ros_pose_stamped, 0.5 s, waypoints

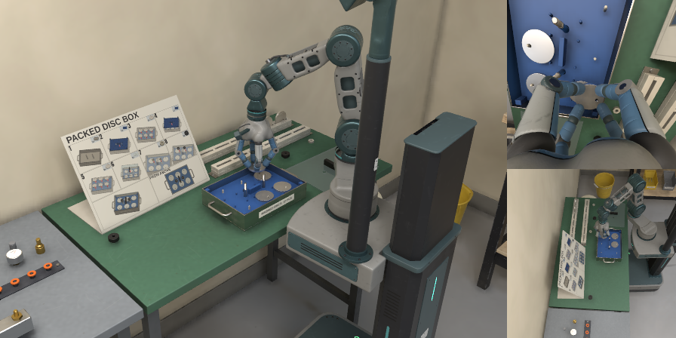R 424 12 90, 1 2 -100, 78 -63 -1, 37, tips 0 -28 156, 22 0 157, 0 28 156, -33 0 158. Base. Camera -650 1221 1022, 57 -64 -51, -74 -67 0
pose: {position: {x: 0.4236, y: 0.0119, z: 0.0898}, orientation: {x: -0.901, y: -0.433, z: -0.009, w: 0.008}}
gripper: {position: 0.0367}
thumb: {thumb_x: 0.0000, thumb_y: -0.0281, thumb_z: 0.1556}
index: {index_x: 0.0219, index_y: 0.0000, index_z: 0.1575}
middle: {middle_x: 0.0000, middle_y: 0.0276, middle_z: 0.1559}
ring: {ring_x: -0.0329, ring_y: 0.0000, ring_z: 0.1575}
base: {forward: 0.0000, left: 0.0000, turn_left: 0.000}

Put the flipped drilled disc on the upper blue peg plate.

pose: {position: {x: 0.4092, y: 0.0766, z: 0.0808}, orientation: {x: -0.875, y: -0.483, z: -0.008, w: 0.018}}
gripper: {position: 0.0217}
thumb: {thumb_x: 0.0000, thumb_y: -0.0251, thumb_z: 0.1546}
index: {index_x: 0.0093, index_y: 0.0000, index_z: 0.1512}
middle: {middle_x: 0.0000, middle_y: 0.0196, middle_z: 0.1524}
ring: {ring_x: -0.0194, ring_y: 0.0000, ring_z: 0.1528}
